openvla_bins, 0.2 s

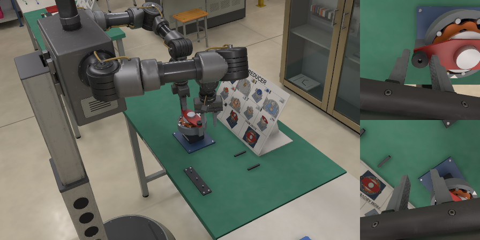R 120 15 1532, 9 80 59, -100 10 2, 35. L 16 -69 1735, 9 80 59, 25 55 -80, 34. Base. Camera 1116, -9 -80 -59

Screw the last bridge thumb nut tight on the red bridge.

128 128 128 128 128 128 80 128 128 128 120 57 76 78 128 128 128
